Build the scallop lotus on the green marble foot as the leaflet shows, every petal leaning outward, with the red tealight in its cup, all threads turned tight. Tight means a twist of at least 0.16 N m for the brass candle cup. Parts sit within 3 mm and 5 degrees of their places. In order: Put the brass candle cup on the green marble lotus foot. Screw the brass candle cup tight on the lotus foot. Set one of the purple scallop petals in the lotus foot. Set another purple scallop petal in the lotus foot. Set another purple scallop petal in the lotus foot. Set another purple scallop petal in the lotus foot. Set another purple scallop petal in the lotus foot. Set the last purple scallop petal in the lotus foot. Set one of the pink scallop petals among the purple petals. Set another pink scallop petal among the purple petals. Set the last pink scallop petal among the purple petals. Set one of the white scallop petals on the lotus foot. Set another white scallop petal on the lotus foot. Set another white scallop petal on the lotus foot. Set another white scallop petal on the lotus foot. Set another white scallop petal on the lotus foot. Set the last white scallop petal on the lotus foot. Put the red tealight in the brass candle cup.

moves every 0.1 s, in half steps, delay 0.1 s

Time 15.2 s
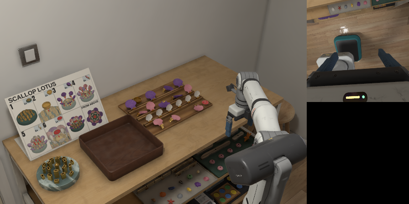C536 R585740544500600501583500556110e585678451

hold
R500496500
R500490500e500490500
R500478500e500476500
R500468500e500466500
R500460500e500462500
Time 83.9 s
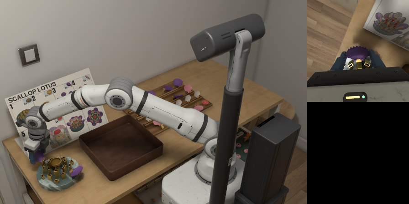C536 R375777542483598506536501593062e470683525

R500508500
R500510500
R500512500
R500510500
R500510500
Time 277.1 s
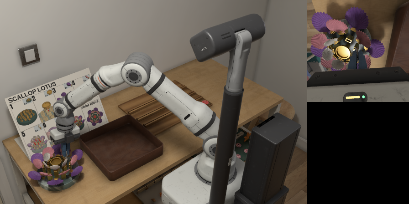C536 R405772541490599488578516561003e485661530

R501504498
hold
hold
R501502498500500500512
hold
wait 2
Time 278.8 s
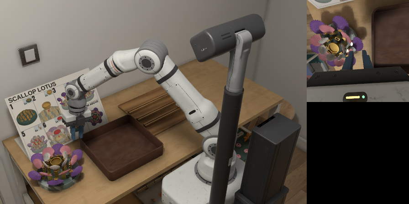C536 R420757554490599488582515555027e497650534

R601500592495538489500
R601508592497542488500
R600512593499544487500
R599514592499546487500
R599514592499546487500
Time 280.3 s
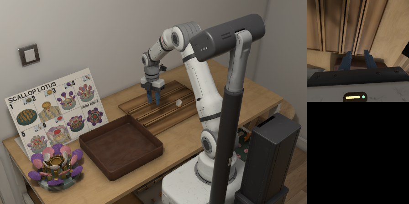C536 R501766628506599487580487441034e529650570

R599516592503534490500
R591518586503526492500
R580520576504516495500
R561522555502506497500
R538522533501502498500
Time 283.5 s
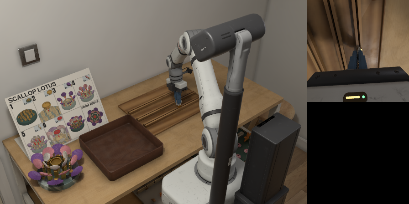C536 R530783652510599488562484423003e541666591

R482446484
R453450463500502500500
R425460440
R407472427500504500500
R402480423499508502500
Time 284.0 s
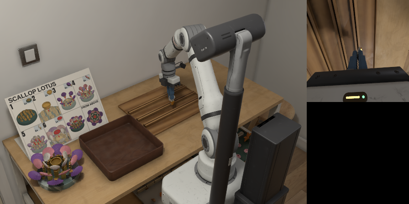C536 R518771642510599488561484422003e537657582

R402482421499512502500
R400484419500512500500
R400484419500514500500
R402484421499514502500
R402484421499514502500
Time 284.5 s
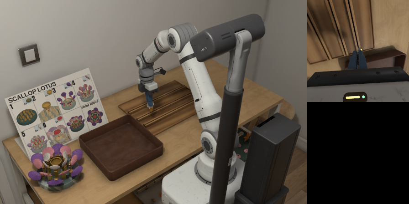C536 R491766621509599487552484416003e525650569

R400484419499514502500
R399484421499514502500
R401484422500514503500
R401484422500514503500
R401484422499514502500
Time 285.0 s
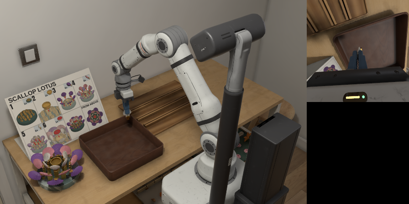C536 R464762600506599486541485410003e515648558

R401484422499514502500
R401484422499514502500
R400484419500514500500
R402486421500514500500
R401486422499514502500
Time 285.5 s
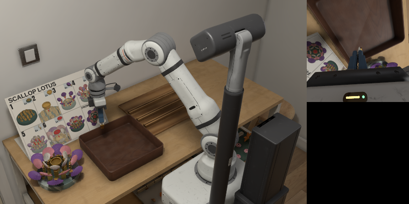C536 R437758578504599486529485405003e503651547

R401488422499514502500
R399492421499512502500
R400498419499510502500
R402508421499508502500
R406518426499508502500
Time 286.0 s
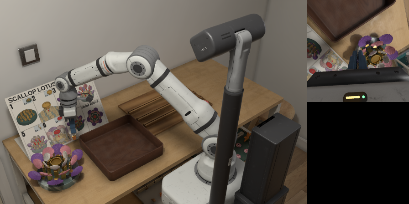C536 R410756557502599484518484403003e490659538

R425536440
R446548458
R472544477
R490534493
R498518499
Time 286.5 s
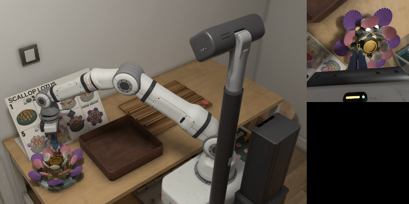C536 R395766545502599484515484403003e477673533

hold
hold
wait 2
R503504500
R501508498503500500500
R501510498
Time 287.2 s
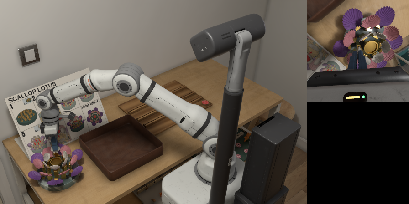C536 R395768545501599484515484403003e477674533

R500510500
R500510500
R500510500
R501510498
R500510500
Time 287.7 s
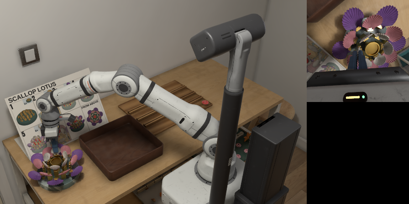C536 R395771545501599485515485402003e476675533

R500510500
R500510500
hold
hold
hold
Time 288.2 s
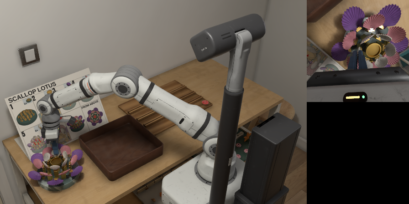C536 R395773545501599485515485402003e475676533

hold
R500502500500500500512
hold
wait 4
R502490501
R502474501
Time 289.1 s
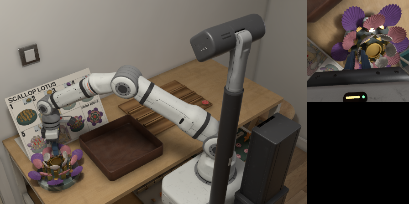C536 R395773545501599485515485402015e475676533

R519458511
R549448531
R580456554500504500540
R599472568500508500540
R607490574501512498540
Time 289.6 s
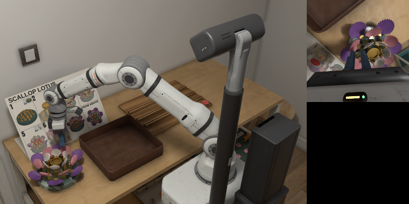C536 R404763551501599485514485402015e483665535

R609500575502516497540
R610506576504520495534
R610510576504524495500
R610510576504528495500
R610510576504528495500
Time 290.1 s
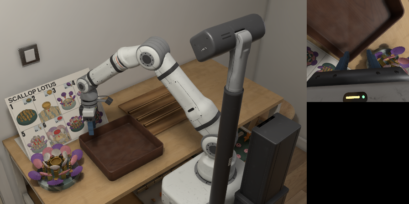C536 R434764571500599487498487401051e500652544

R609510575505528496500
R609510575505528496500
R609508575505528496500
R610510576505528496500
R610510576504528495500
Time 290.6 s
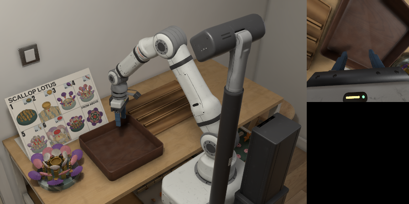C536 R464766591500600490471490405058e515645552

R609510575504528495500
R608510576505526496500
R608510576505526496500
R610510576504528498500
R610512576504528498500
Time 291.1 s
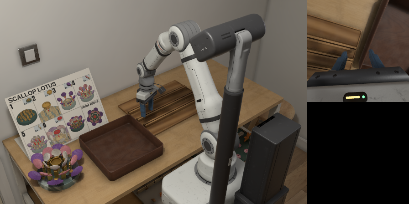C536 R493769612500600493448494415058e528644561

R609510578504528498500
R609510578505528496500
R609510578507528498500
R609512578506528499500
R609512578504528498500
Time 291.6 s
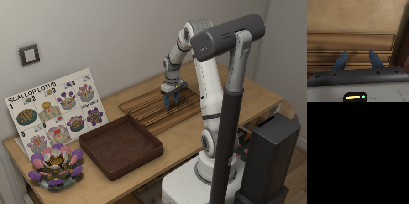C536 R523772632500600497427498432058e542647572

R609512578504526498500
R608510579504520498500
R608510576503516500500
R601514572503512500500
R588518562503508500500
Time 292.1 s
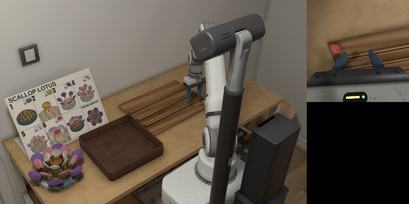C536 R553775652500600499414500449058e556655583

R565520547
R539520528
R518516513
R506508505
hold
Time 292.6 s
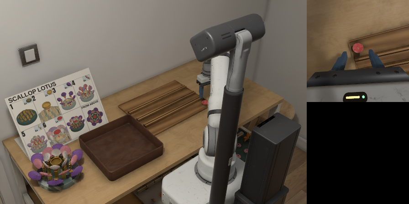C536 R568780662500600500412500452058e564663591

hold
hold
hold
R498514503500500500494
R496532502
R496542502
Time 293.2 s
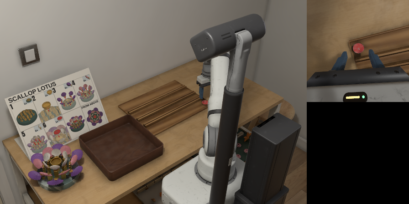C536 R568782663500600500412500452058e564664591

R498540503
R499532502
R500524500
R501514498
hold
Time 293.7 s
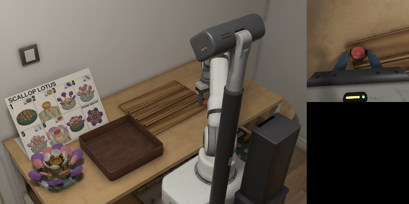C536 R568791663500600500412500452052e564669595

R500500500
R500500500500502500480
hold
R500498500500500500500
hold
hold
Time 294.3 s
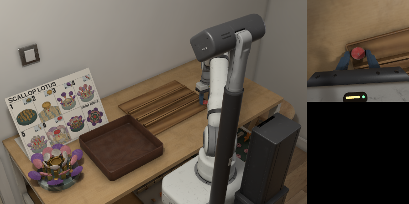C536 R568792663500600500412500452040e564670596

R500500500
hold
R500500500500500500493
R500500500500500500504
hold
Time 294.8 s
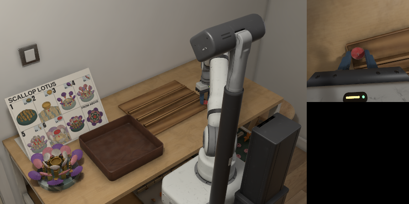C536 R568791663500600500412500452037e564670596

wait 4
R498484499
R490468493
R464458471500498500500
R435460450
R414468434500494500500
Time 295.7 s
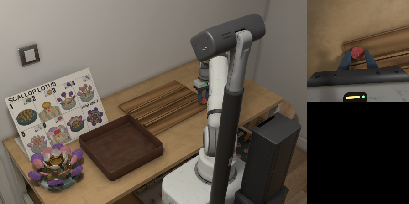C536 R563785659500600500412500452037e562665592

R404476425500488500500
R399482421497482500500
R398484420497478500500
R399484421499474502500
R399482421500470500500
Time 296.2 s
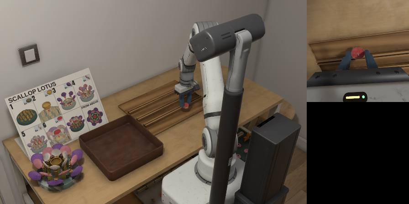C536 R536779639501600500421501439037e548652580

R399484421500468500500
R398484423499468502500
R398484423499468502500
R399484421499466502500
R399484421499466502500
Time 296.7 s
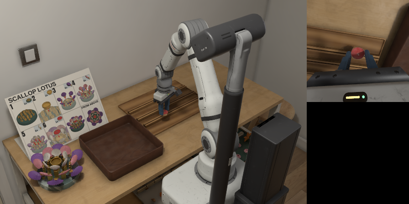C536 R508775618501600501442501419037e535645566

R398484423499468502500
R398484423499468502500
R396484421499468502500
R396484421497468500500
R397484424498468499500
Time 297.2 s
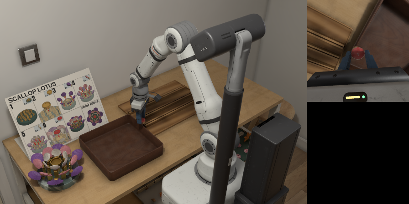C536 R481771597500600501469501405037e523642553

R397486424500468500500
R396486421499468502500
R396484421499468502500
R395484423499468502500
R396484421499468502500
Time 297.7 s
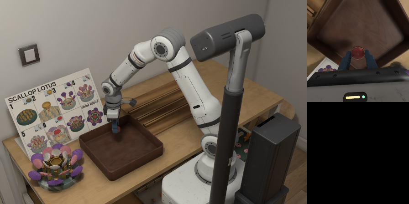C536 R453767576501600501499501400037e511643542

R398486423499468502500
R397486424499468502500
R395486423499468502500
R396486421500472500500
R399486421500476500500
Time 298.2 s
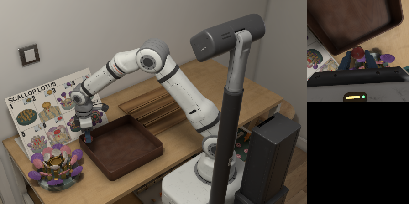C536 R425762555500600501528501404037e498649533

R398492423499482502500
R401500425499486502500
R414514434
R433528449499496502500
R461532472
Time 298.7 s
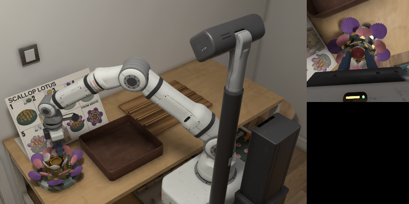C536 R400763535500600501540500409037e483662524

R485530489
R498518499
hold
hold
hold
R502504501
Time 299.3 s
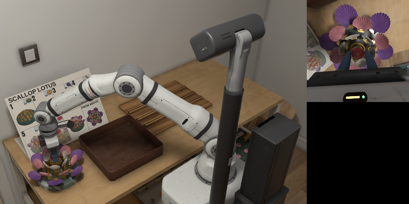C536 R396768533500600500541500409037e479668522

R502508501
R500510500
R500508500
hold
R500502500
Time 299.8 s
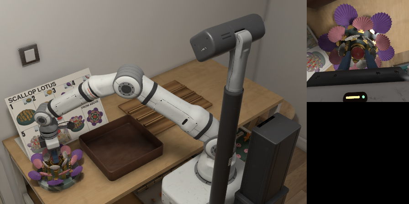C536 R396770533500600500541500409037e478669522

hold
hold
hold
R500500500
R500504500
R502508501501500498500
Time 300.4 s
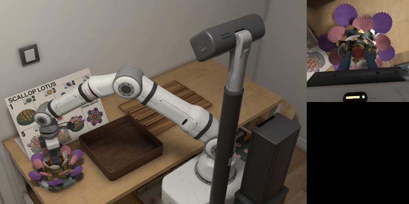C536 R396770533500600500541500409037e478669522

R502508501
R500506500
R500506500
R501506498
hold
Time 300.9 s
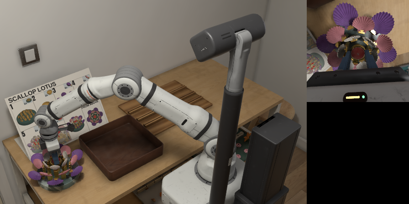C536 R396773533500600501541500409037e477670522

R500500500
hold
hold
R500500500500500500510
R500498500500500500507
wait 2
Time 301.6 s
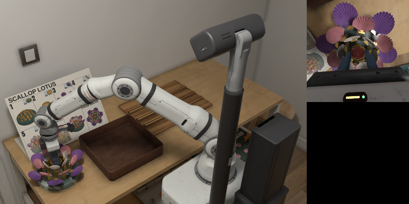C536 R396773533500600501541500409042e477670522

R501492498
R501478498
R500454500
R500426500
R501406496500500500540
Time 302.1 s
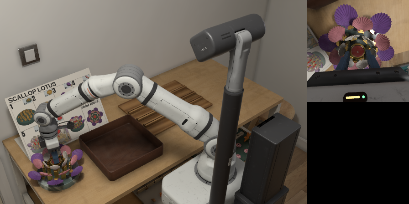C536 R396768533500600501541500409044e479668522

R502392487500500500540
R505394479500500500540
R508410476500500500540
R508434479498500499540
R506456485498500499540
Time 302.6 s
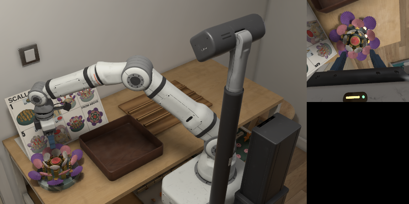C536 R398742529500600501541501409068e486658520

R502474491500500500533
hold
hold
hold
hold
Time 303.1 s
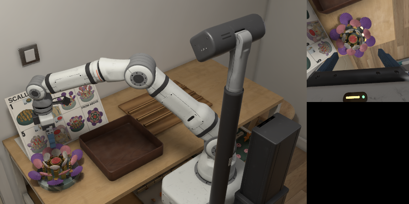C536 R398735527500600500541500409110e488656519

hold
hold
hold
hold
hold
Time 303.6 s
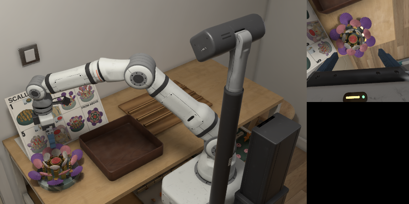C536 R398735527500600500541500409110e488656519

hold
hold
hold
hold
hold
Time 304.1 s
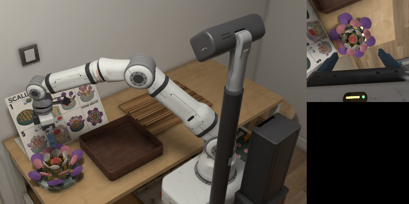C536 R398735527500600500541500409110e488656519

done
